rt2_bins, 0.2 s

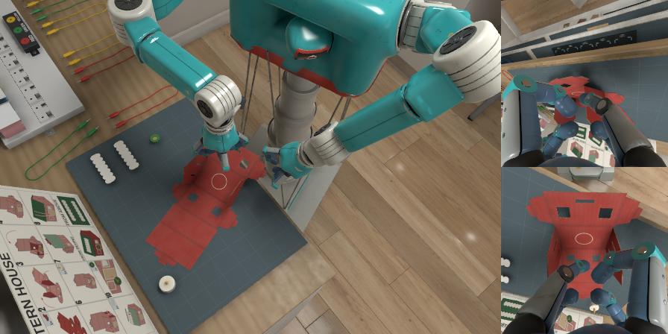R 449 -13 159, 1 0 -100, 71 71 1, 6, tips 0 0 123, 19 0 91, 0 20 91, -19 0 91. L 395 111 124, 7 -47 -88, -9 87 -48, 6, tips 0 0 123, 19 0 91, 0 -19 91, -19 0 91. Base. Camera 848 268 1017, -42 -21 -88, -51 86 4

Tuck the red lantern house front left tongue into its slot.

0 128 128 127 127 128 125 242 128 128 128 128 128 128 128 128 128 128 128 128 106 128 123 129 127 132 243 128 128 128 128 128 128 128 128 128 128 128 128 128 128 128
